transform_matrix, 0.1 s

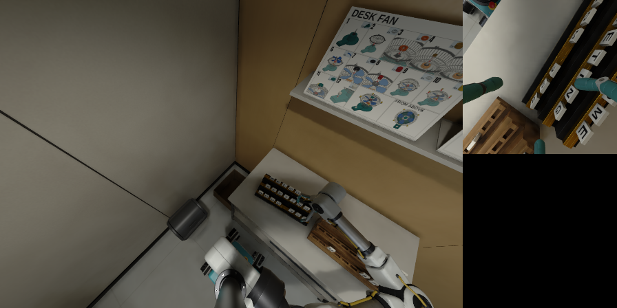R 482 -124 206, 1 0 -100, 99 17 1, 106, tips 0 -61 200, 50 29 200, -50 29 200. Base. Camera 35 39 1126, 41 38 -83, 67 -74 -1
matrix: -0.171 0.985 0.009 0.482 0.985 0.171 0.000 -0.124 -0.001 0.009 -1.000 0.206; gripper: 0.106; thumb: 0.000 -0.061 0.200; index: 0.050 0.029 0.200; middle: -0.050 0.029 0.200
base: 0.000 0.000 0.000

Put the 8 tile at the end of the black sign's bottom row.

matrix: -0.159 0.987 -0.005 0.448 0.987 0.159 0.002 -0.073 0.003 -0.004 -1.000 0.241; gripper: 0.120; thumb: 0.000 -0.066 0.200; index: 0.058 0.033 0.200; middle: -0.057 0.033 0.200
